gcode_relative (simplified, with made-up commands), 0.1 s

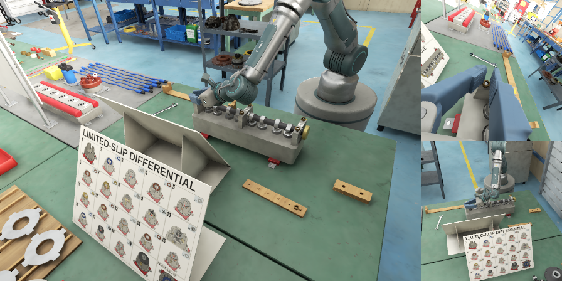R 499 -431 160, -17 -91 -39, -98 15 10, 12. Base. Camera 1151 114 633, -61 -46 -64, -56 83 -7

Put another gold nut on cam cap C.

G91 G1 X0.1 Y0.3 Z-0.6 A0.0 B0.0 C0.0 S16.7
